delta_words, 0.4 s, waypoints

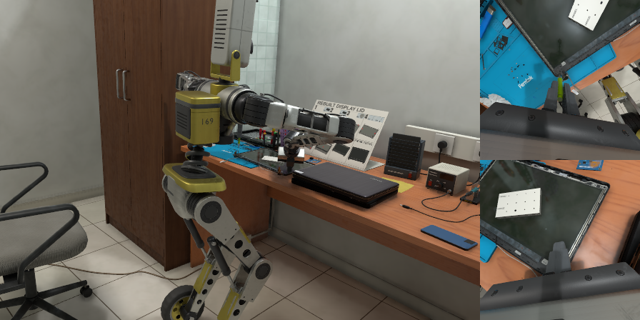R 245 548 1725, 7 78 62, 99 2 -14, 0. L 17 449 1907, -2 100 2, -10 2 -99, 10. Base. Camera 1320, 1 29 96, 100 -4 0

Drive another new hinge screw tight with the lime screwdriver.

R down 2 away 1 tipaway 0 L right 1 up 8 away 1 tipaway 1 ccw 31 tipright 1 close 10 B500500500
